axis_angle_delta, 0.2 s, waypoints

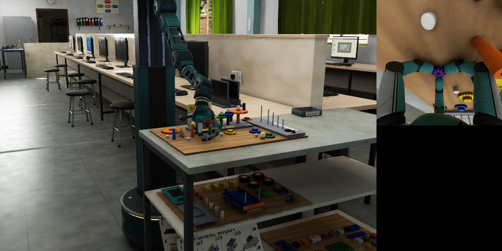R 623 -30 780, 12 17 -98, -65 75 5, 26, tips 0 -22 136, 18 10 135, -18 10 135. Base. Camera 2048 -802 1241, -88 42 -24, 43 90 0

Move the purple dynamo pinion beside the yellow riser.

position: 0.0 0.0 -0.1; gripper: 3.2; thumb: 0.0 -0.4 0.0; index: 0.3 0.2 0.0; middle: -0.2 0.1 0.0
base: 0.1 0.0 0.0
